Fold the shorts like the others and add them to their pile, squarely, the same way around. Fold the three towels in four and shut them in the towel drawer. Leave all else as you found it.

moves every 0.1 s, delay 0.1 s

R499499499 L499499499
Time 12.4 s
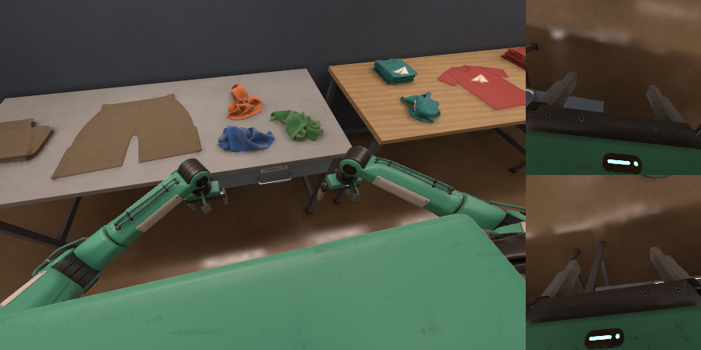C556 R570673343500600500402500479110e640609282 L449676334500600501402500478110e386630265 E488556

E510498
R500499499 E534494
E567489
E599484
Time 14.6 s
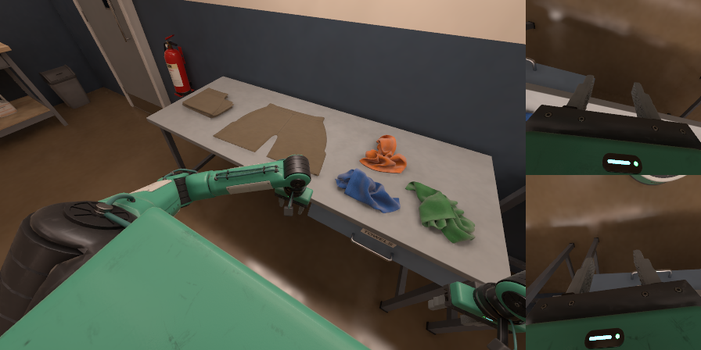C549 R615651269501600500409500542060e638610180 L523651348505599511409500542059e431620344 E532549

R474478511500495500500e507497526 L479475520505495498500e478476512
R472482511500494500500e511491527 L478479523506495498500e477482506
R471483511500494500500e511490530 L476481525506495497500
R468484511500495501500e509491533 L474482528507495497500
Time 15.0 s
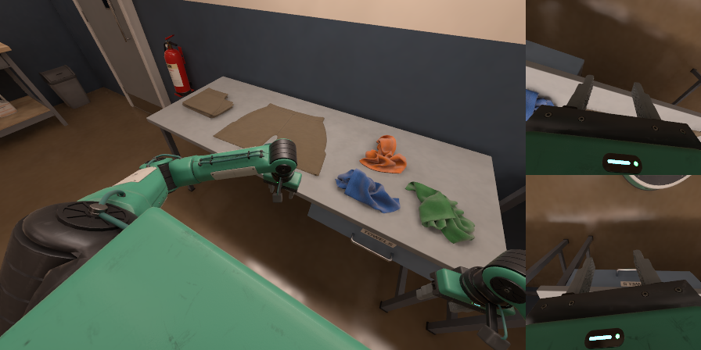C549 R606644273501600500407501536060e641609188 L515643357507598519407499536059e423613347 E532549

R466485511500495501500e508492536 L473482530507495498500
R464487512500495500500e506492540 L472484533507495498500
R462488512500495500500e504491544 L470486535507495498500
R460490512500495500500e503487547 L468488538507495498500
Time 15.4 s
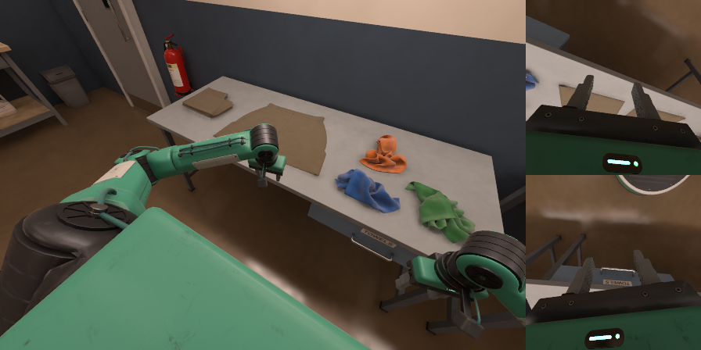C549 R591638278501600500404501529060e644605204 L504636370508595529404500529059e411606347 E532549

R458492512500495501500e501483550 L467490539507495498500
R456494513500495501500e498480553 L465492541507495498500
R458496512500495501500e493485551 L467495539506495498500e475489489
R473498507e493494531 L479497525504497498500
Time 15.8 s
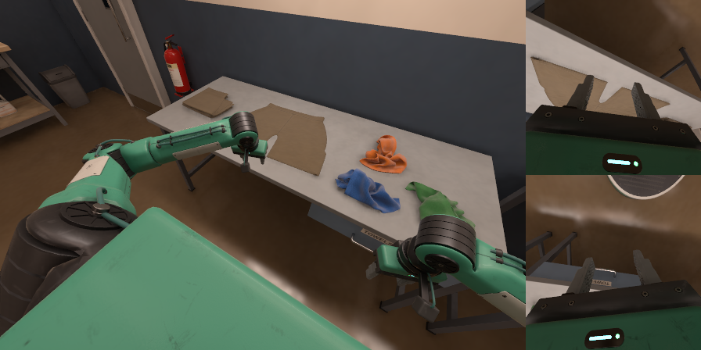C549 R573635284501600500402501521060e645598225 L489632388508592539402500522059e398597343 E532549

L493499508
hold
L502498497
hold
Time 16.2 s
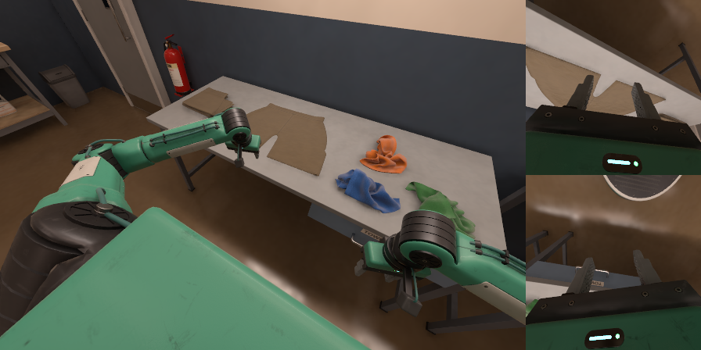C549 R569635285500600500402500520060e643597233 L486632392509591541402501520059e393596341 E532549

hold
R499499499
L500499498
hold
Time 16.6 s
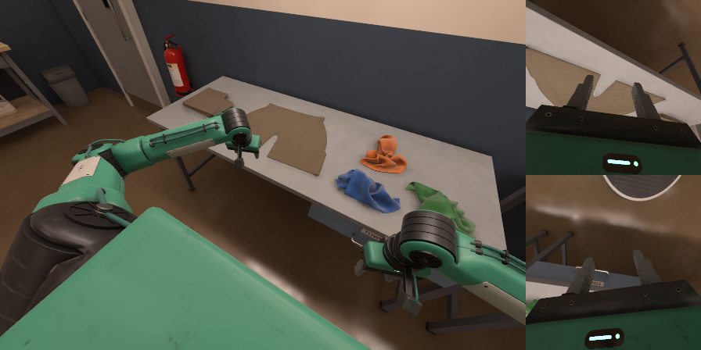C549 R569635285500600500402500520060e643597233 L486632392509591541402501520059e394596341 E532549

R500499499 L500498498
hold
hold
B500501500
R500499498 B502505499
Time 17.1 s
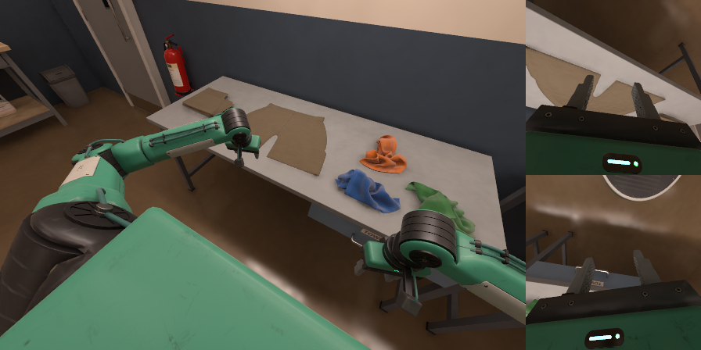C549 R568635285500600500402500520060e643597233 L486632392509591541402501520059e393596341 E532549

B504510497
B506516496
B508521495
B511526494
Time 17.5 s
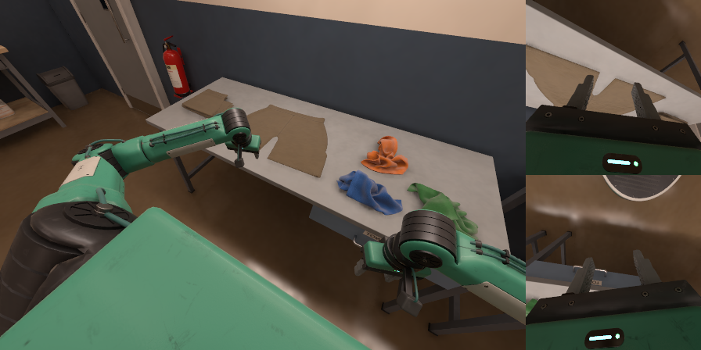C549 R568635285500600500402500520060e644597233 L486632392509591541402500520059e394596340 E532549

B513531492
B515536491
B516541490
B518545489
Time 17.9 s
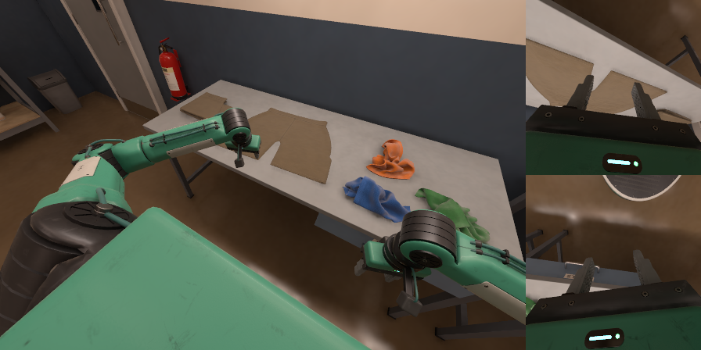C549 R568635285500600500402500520060e644597232 L486632392509591541402500520059e394596339 E532549

B520549488
B521553488
B522556487
B524559485
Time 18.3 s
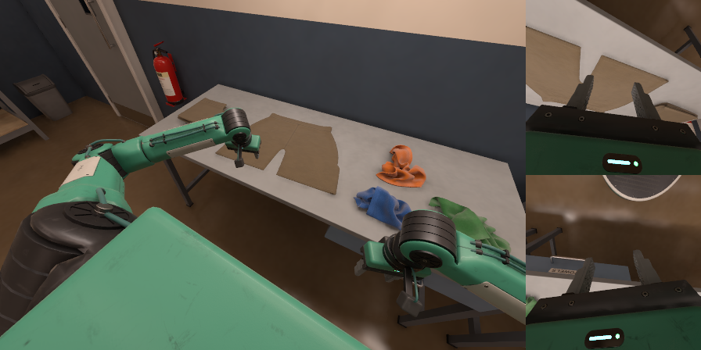C549 R568635285500600500402500520060e643597233 L486632392509591541402500520059e393596341 E532549

B526562485
B526564484
B527566484
B528568484
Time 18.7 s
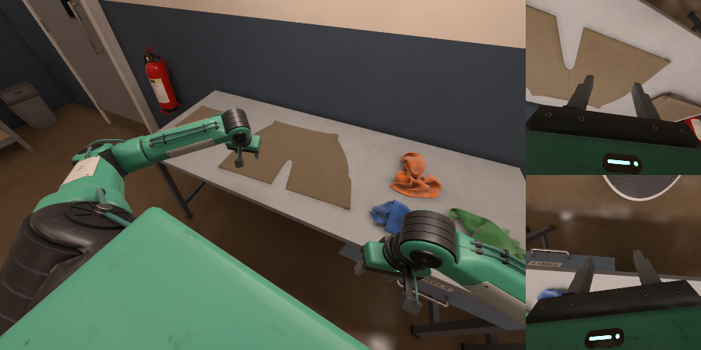C549 R568635285500600500402500520060e646597231 L486632392509591541402501520059e395596337 E532549

B528569483
B528569483
B528569483
B528569483
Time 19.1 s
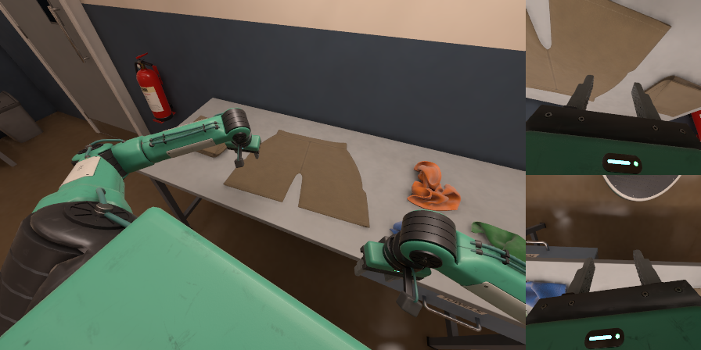C549 R569635285500600500402500520060e646597231 L486632392509591541402501520059e395596337 E532549

B528569483
B528568484
B527566484
B526564484
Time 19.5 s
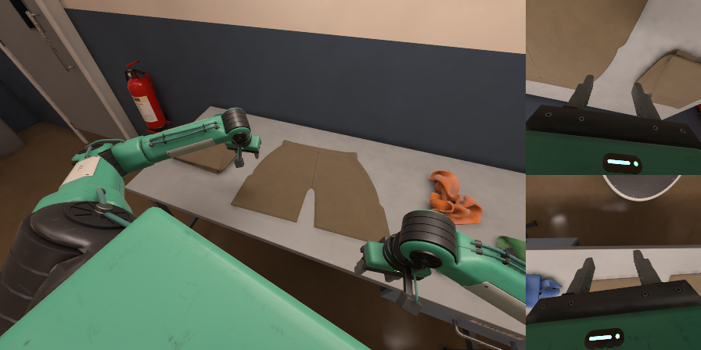C549 R569635285500600500402500520060e646597231 L486632392509591541402501520059e395596337 E532549

B525561485
B524559486
B523556487
B521553487
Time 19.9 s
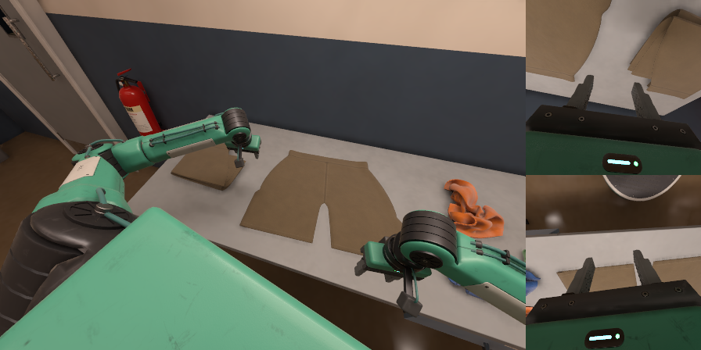C549 R569635285500600500402500520060e645597231 L486632392509591541402501520059e395596338 E532549

B520549488
B518545489
B516540490
B514535491
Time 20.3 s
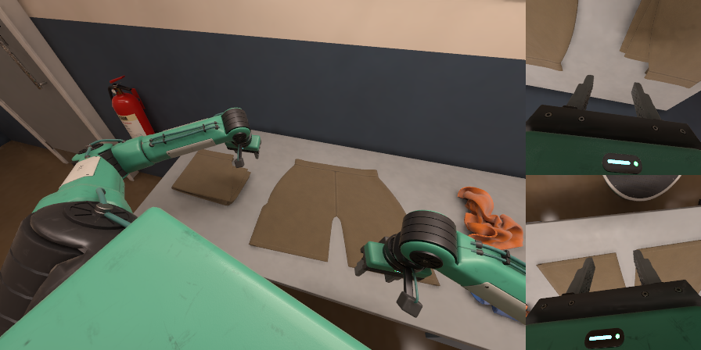C549 R569635285500600500402500520060e645597231 L486632391509591541402501520059e395596338 E532549

B513531492
B511526494
B508521495
B506515496
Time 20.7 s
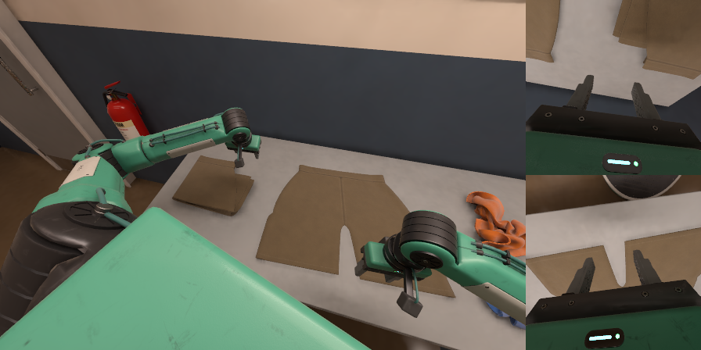C549 R569635285500600500402500520060e644597232 L486632391509591541402501520059e394596339 E532549

B504510498
hold
hold
hold
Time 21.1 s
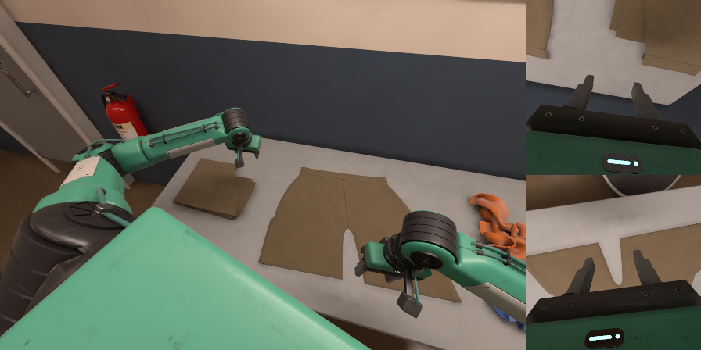C549 R569635285500600500402500520060e644597232 L486632391509591541402501520059e394596341 E532549

hold
hold
hold
R500503499e500504500 L500502499e502505501
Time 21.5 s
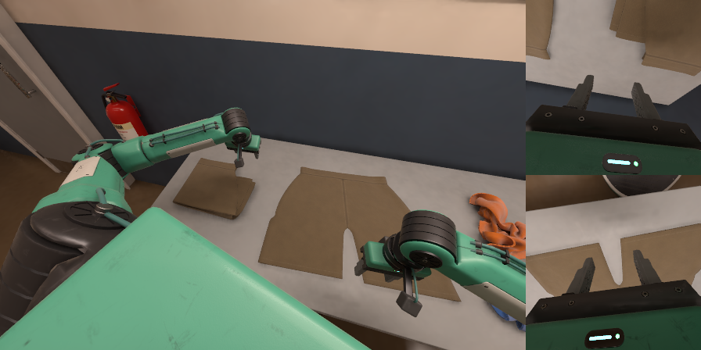C549 R568635285500600500402500520060e643597233 L486632392509591541402501520059e394596341 E532549

R500510498e500511500 L501510498e502512501
R500519498e500518499 L501518498e502520501
R501524499e500522498 L500524499e501523500
R501526499e500524498 L500525499e501524500
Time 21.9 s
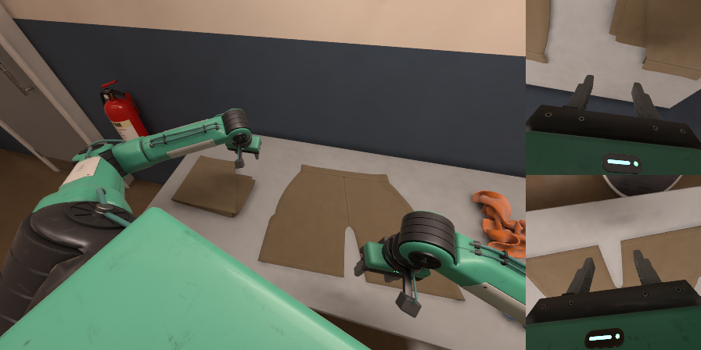C549 R568635285500600500402500520060e643596233 L486632392509591541402501520059e394595341 E532549

R500523499e500523500 L500522499e501524500
R500520499e500522501 L500519499e502523501
R500516499e500520502 L500515499e502521501
R500509499e500513502 L500508499e502514502
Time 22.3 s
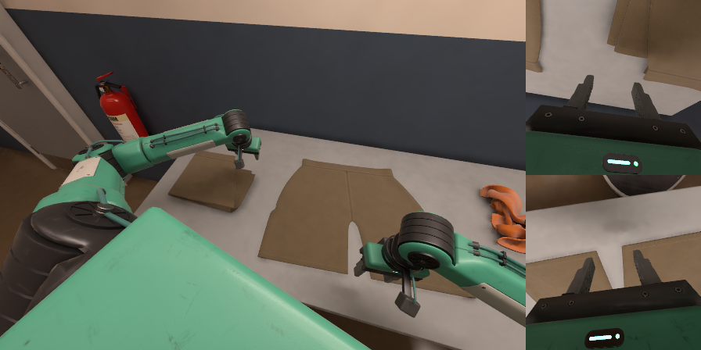C549 R569636285500600500402500520060e643596233 L486633392509591541402501520059e393595341 E532549

hold
hold
hold
hold
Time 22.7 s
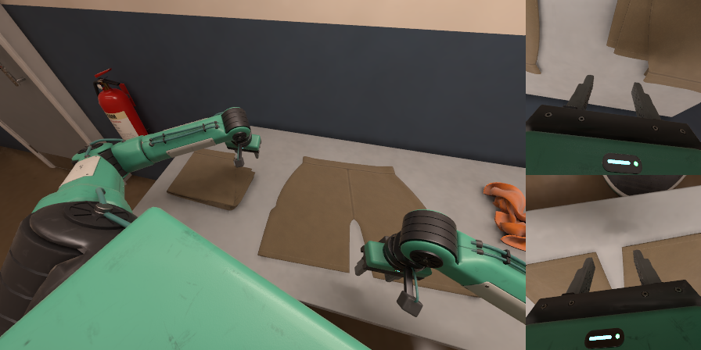C549 R569634285500600500402500520060e643597233 L486631392509591541402501520059e394595341 E532549

R483500508e495491524 L523500505
R467500518e484493544 L545501512501500500500
R461501523e477497549 L553502516
R462502521e477493546 L551502515501500500500
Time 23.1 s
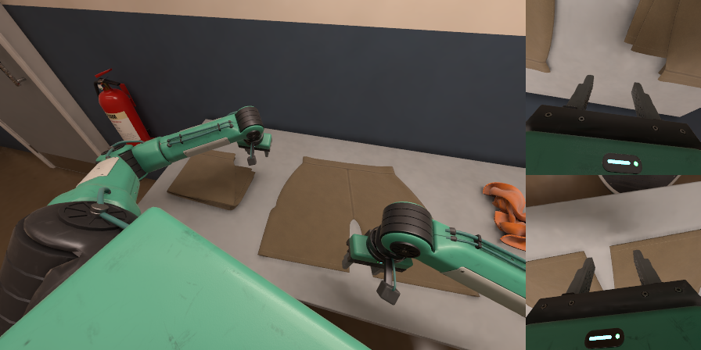C549 R560635290500600500402500520060e640595242 L498632395509591541402501520059e403600345 E532549

R463502518e476494542 L548502512502500499500
R464503516e473501536 L545503511
R465505516 L542505511502500499500
R467506516 L541507511
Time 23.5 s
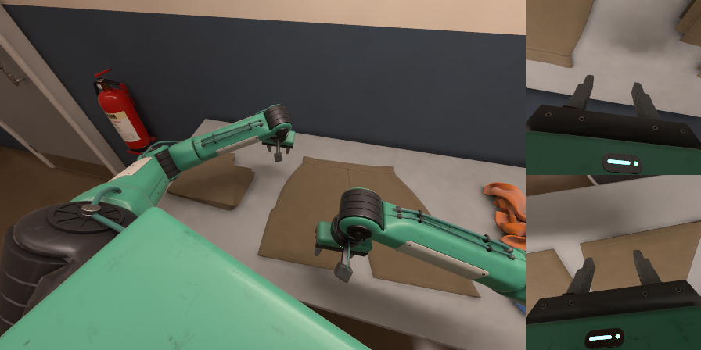C549 R544636298500600500402500520060e629594261 L518634401510590542402501520059e424606351 E532549

R468506515500499500500 L538509510
R468506513 L536508510502500499500
R469508512 L533510509
R470509511 L531510508
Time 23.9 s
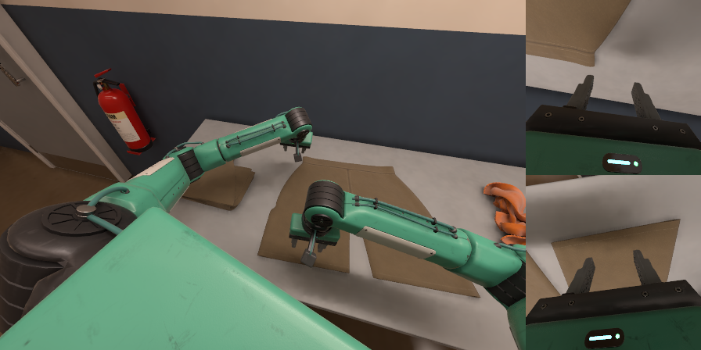C549 R530639305500600499402501519060e616597272 L534638406510589544402501520059e441608353 E532549

R471509510 L530511507502500499500
R472510510 L527512507
R473514509 L525514507
R473518507 L522517506501500500500
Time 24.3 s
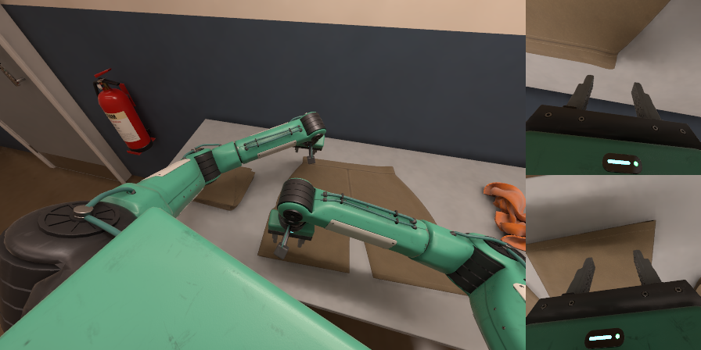C549 R517644310500600499402501519060e605600279 L546644410510589545402502519059e453610353 E532549

R475526506 L520524504e522503496
R478530505e481511503 L516527503e519504495
R487521502 L509518502e512503496
R496507500
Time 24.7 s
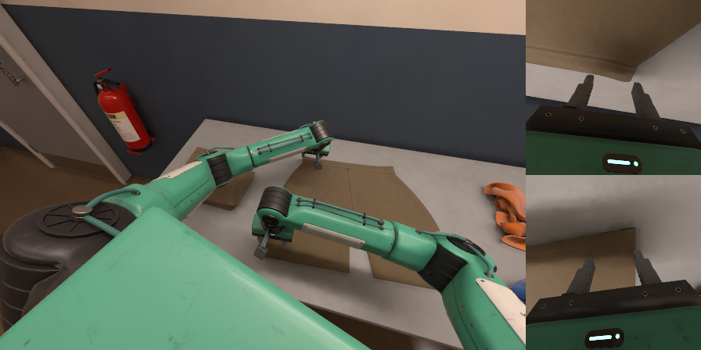C549 R507656313500600499402501519060e593605282 L554655412510589545402501520059e463611350 E532549

hold
hold
L500499499
hold
hold
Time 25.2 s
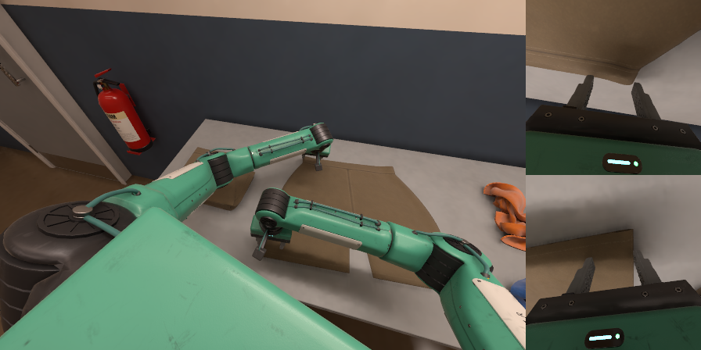C549 R507656313500600499402500519060e593605282 L554655413510588546402501520059e463611351 E532549

R501499499 L501498499
hold
hold
hold
R504507498 L502507496
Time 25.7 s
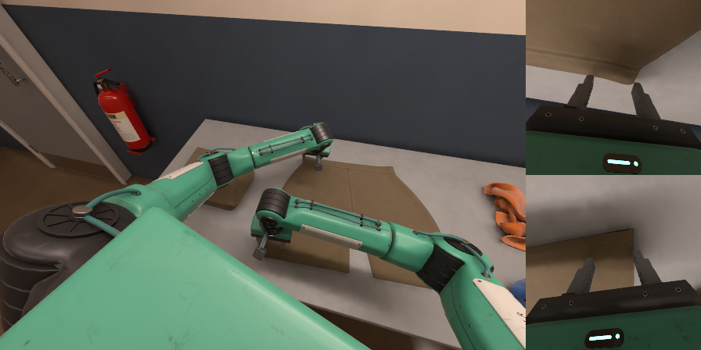C549 R507656313500600500402500519060e594605282 L554655413510588546402501520059e463611351 E532549

R507515497 L503515494501500501500
R505512497 L503512495
hold
R500499499
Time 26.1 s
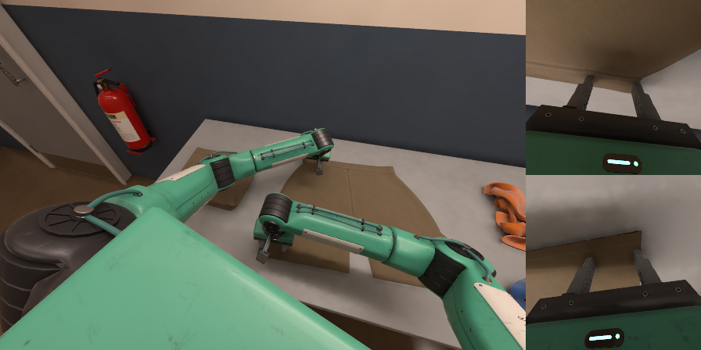C549 R509661313500600499402500519060e595607280 L555659412510588546402500520059e464613349 E532549

hold
hold
R500500499 L500500499
R500502499 L500501500
R500502499 L500502500
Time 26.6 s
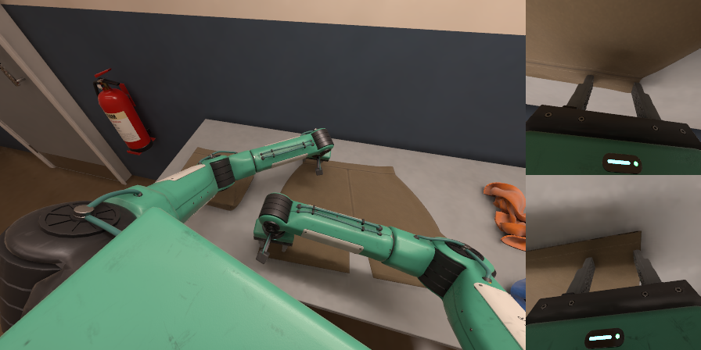C549 R509661313500600500402500519060e595607280 L555660412510588546402500520059e465613349 E532549

R501502499 L501502500
hold
hold
R501501499500500500490 L501502500500500501490
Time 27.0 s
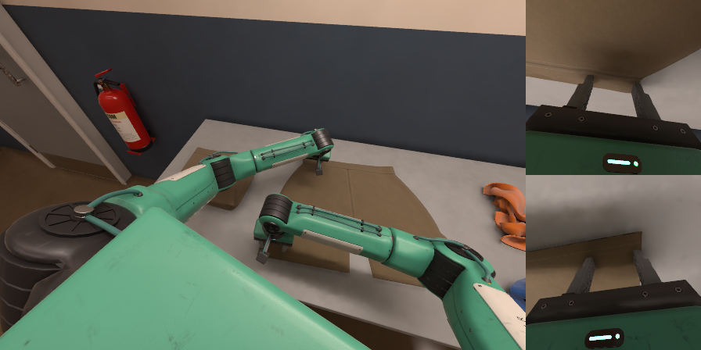C549 R509662313500600500402500519060e595608280 L556660412510588546402501520059e465613350 E532549

R505501498500500500490 L504502499500500501490
R508502497500500500490 L507502498500500500490
R506502497500500500490 L506502498500500500490
R503502498500500500494
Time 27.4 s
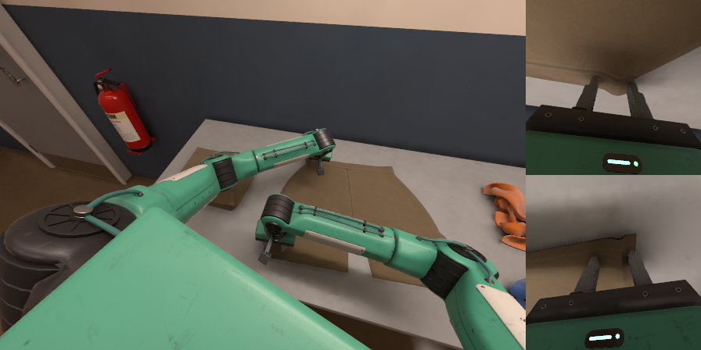C549 R511662313500600500402500519040e597608279 L558660412510588546402500520040e467613349 E532549

R501502499500500500490
hold
R500502498500500501509
hold
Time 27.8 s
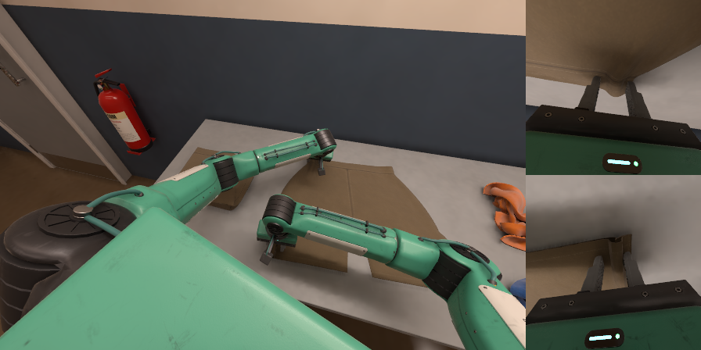C549 R511662313500600500402500519031e597608279 L558660412509588546402500520039e467613349 E532549

hold
hold
R501502498500500500490 L501502499500500500490
R504502498500500500490 L505502498500500500490
R508502497500500500490 L508502497500500500490
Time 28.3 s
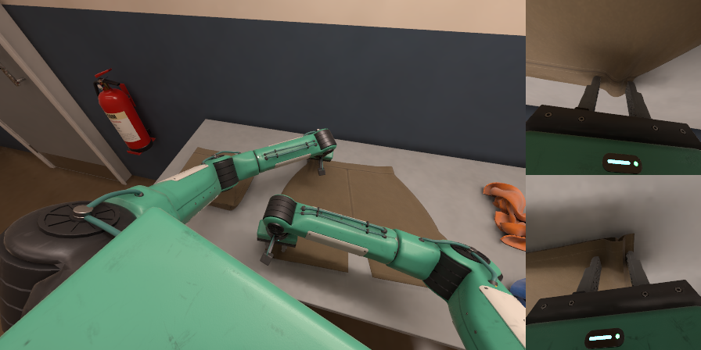C549 R511662312500600500402500519030e598608279 L558660412510588546402500520030e468613349 E532549

R506502497499500500490 L506502498500500500490
hold
L500502499
R501502498
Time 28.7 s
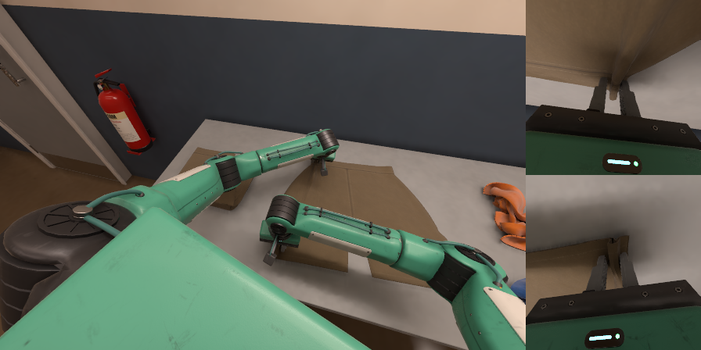C549 R513662312500600500402500519020e599607278 L560660411510588546402500519020e469613349 E532549

hold
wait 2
R502502498500500500490 L501502499500500501490
R504502498500500500490 L504502499500500501490
R505502497500500500492 L505502498500500500490
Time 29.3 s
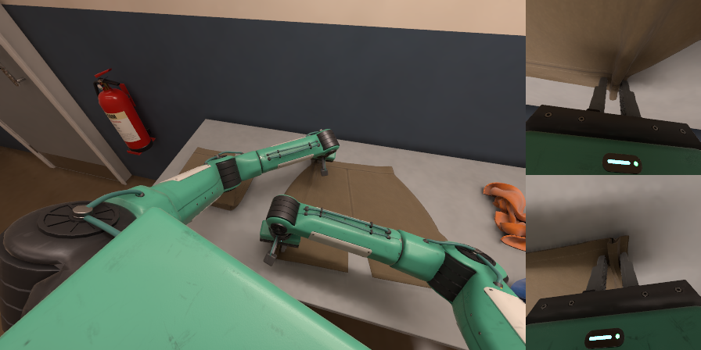C549 R513662312500600500402500519016e599607278 L560660411509588546402500519020e470612349 E532549

R504502498500500500494 L503502499500500500495
R501502498500500500494 L501502499500500500495
R500502498500500500495
R500502498500500500495
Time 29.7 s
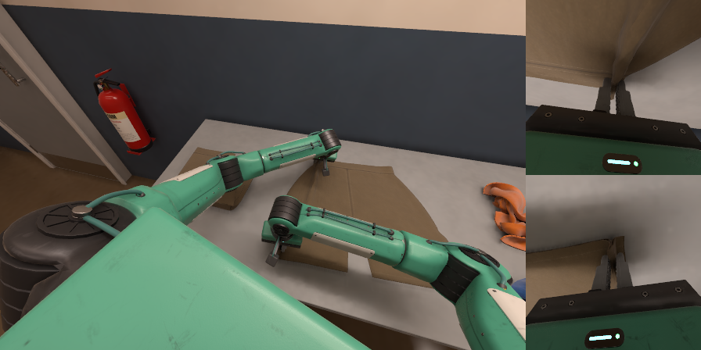C549 R514661312500600500402500518009e600607277 L561660411509588546402500519009e471612349 E532549

hold
R501503499
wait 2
R501503499499501500490
hold
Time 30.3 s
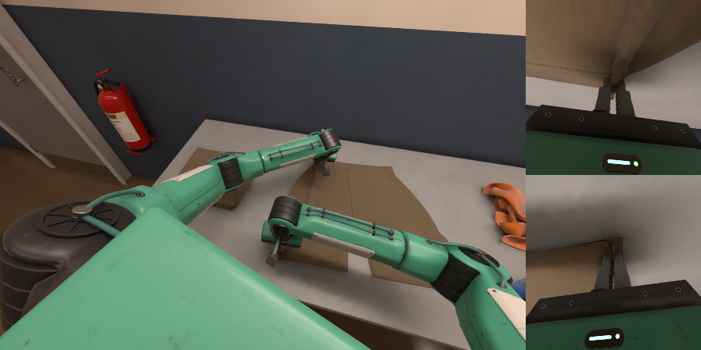C549 R514661312500600501402500518004e600607278 L561660411509588546402500519009e471612349 E532549

hold
R502492498500500501500 L501496499
R503481498500500502500 L502489499500499501500
R504474498500500502500 L504484499
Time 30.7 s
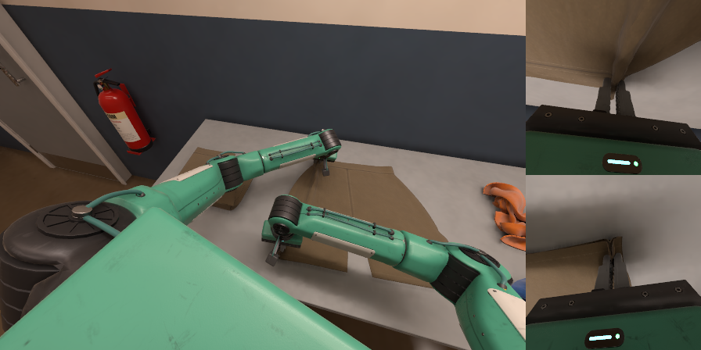C549 R515660312500600500402500519004e601607277 L561659411509588546402500519009e471612349 E532549

R505474497500500502500 L505482498501499501500
R506475497500500502500 L504483499
R507476498500501502500 L504484499500499502500
R508477498501501503500 L504486499500499502500
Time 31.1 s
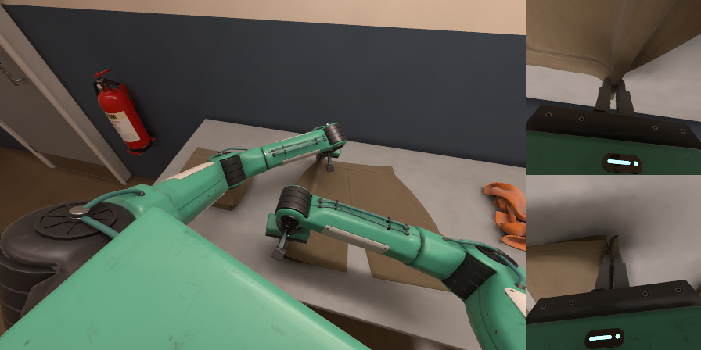C549 R517648311496600500402496519004e605603277 L563652411507588547402498518008e474609350 E532549

R509478498501500503500 L506486499501499502500
R511479497501500503500e516489495 L506487498501498503500
R512479496500500503500 L507487498501498503500
R515480496500500504500 L507487498501498503500
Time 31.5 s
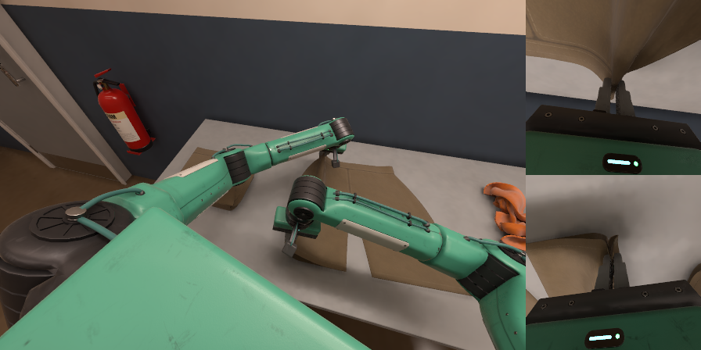C549 R520640310492600502402492520004e609600276 L565648410503588547401495516008e477606350 E532549

R516480496501500504500 L508488498501499503500
R517481496501500503500 L508489497501499503500
R519482496500500503500 L509488497501498503500
R520483495500500503500 L510489497501498503500
